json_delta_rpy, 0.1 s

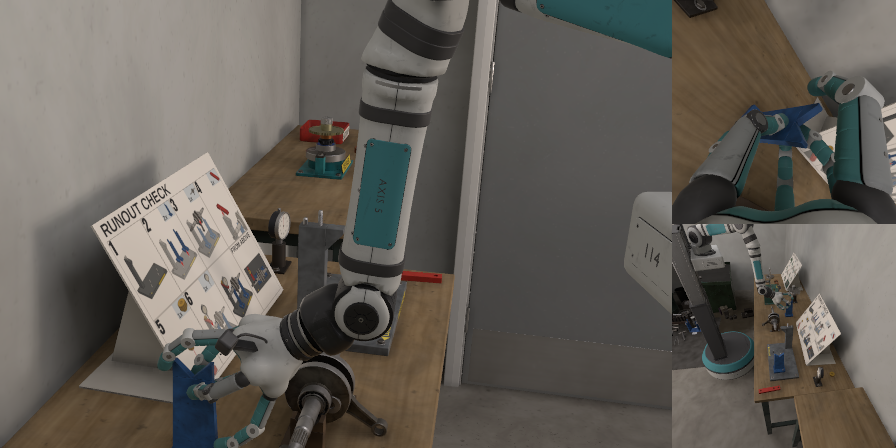R 571 -347 111, 79 -21 -57, -26 -97 0, 11, tips 0 -4 144, 52 -17 147, 9 16 144, -9 16 144, -71 -23 147. Base. Camera 491 546 657, -9 -94 -34, -100 8 3

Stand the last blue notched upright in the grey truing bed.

{"arm": {"position": {"x": 1.1, "y": -0.4, "z": 2.6}, "grip": 0.00}}
